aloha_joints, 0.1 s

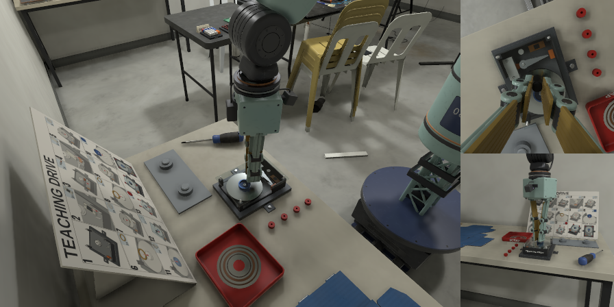R joints 12 51 89 0 39 16, 880 -180 853, 0 0 -100, 47 88 0, 17. Torso joints 130. Base. Camera 1180 197 1360, -39 -62 -68, -84 55 -3
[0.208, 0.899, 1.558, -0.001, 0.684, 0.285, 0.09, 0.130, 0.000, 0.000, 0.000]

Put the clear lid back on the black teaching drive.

[0.208, 0.899, 1.558, -0.001, 0.684, 0.276, 0.18, 0.130, 0.000, 0.000, 0.000]
